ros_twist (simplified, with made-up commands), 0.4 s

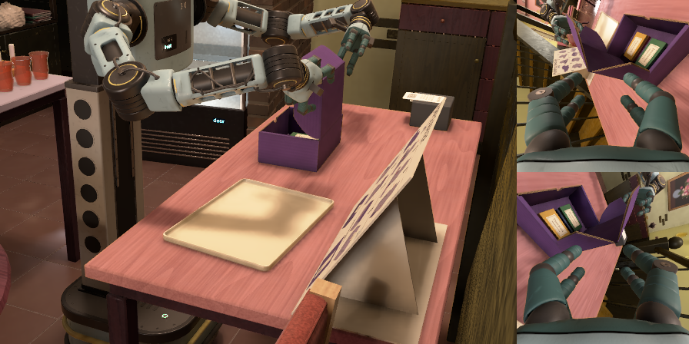R 554 -163 998, 4 91 -41, 41 36 84, 55, tips 18 -36 131, 19 35 131, -19 35 131, -19 -36 131. L 550 164 998, 5 -91 -41, -42 35 -84, 55, tips 19 35 132, 19 -35 131, -19 -35 131, -19 35 131. Base. Camera 923 -1469 1366, -33 86 -39, 93 37 3

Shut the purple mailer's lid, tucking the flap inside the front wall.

right_twist: {linear: {x: -0.006, y: 0.058, z: 0.001}, angular: {x: 0.00, y: 0.00, z: 0.00}}
right_gripper: {position: 0.055}
right_thumb: {thumb_x: 0.000, thumb_y: 0.000, thumb_z: 0.000}
right_index: {index_x: 0.000, index_y: 0.000, index_z: 0.000}
right_middle: {middle_x: 0.000, middle_y: 0.000, middle_z: 0.000}
right_ring: {ring_x: 0.000, ring_y: 0.000, ring_z: 0.000}
left_twist: {linear: {x: -0.006, y: -0.057, z: -0.001}, angular: {x: 0.00, y: 0.00, z: 0.00}}
left_gripper: {position: 0.055}
left_thumb: {thumb_x: 0.000, thumb_y: 0.000, thumb_z: 0.000}
left_index: {index_x: 0.000, index_y: 0.000, index_z: 0.000}
left_middle: {middle_x: 0.000, middle_y: 0.000, middle_z: 0.000}
left_ring: {ring_x: 0.000, ring_y: 0.000, ring_z: 0.000}
cmd_vel: {linear: {x: 0.000, y: 0.000}, angular: {z: 0.000}}
